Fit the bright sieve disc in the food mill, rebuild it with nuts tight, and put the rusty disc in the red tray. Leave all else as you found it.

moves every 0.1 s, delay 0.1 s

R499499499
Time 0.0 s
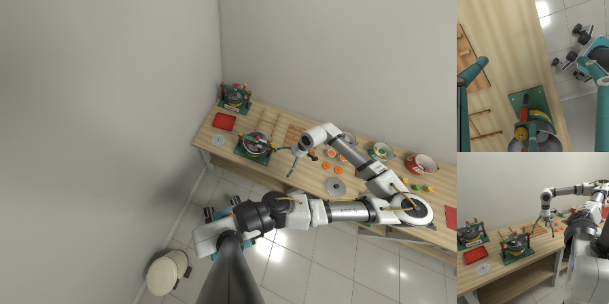C566 R585716332500600500405500467175t500404700i583548700m417548700e632630258

R499496499e497484499
R499488499e491457500
R499480499e485434502
R498475499e482426504
R498478499e482432506
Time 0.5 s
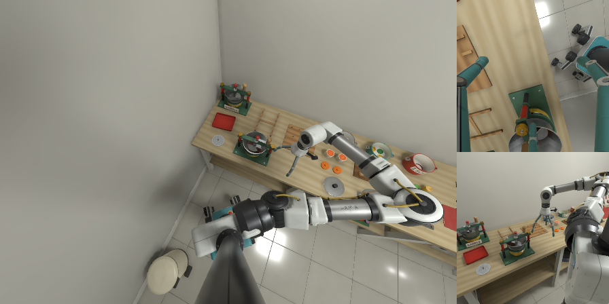C566 R584715334500600500405500467175t500404700i583548700m417548700e629622260

Re483447507
hold
Re493487502
hold
hold
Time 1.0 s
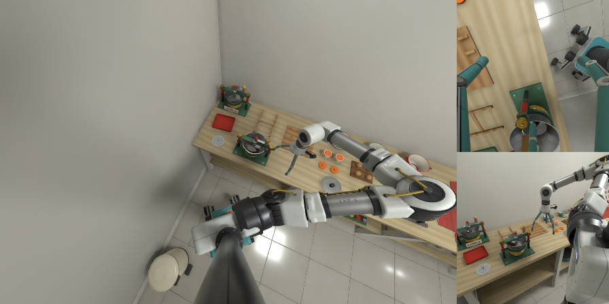C566 R584716335500600500405500467175t500404700i583548700m417548700e622606264

R499498499
R499497499t500502500i498499500m502499500
R499486499t500508500i493496500m507496500
R499472499t500512500i490494500m510494500
R498461500500498500500t500511500i490495500m510494500
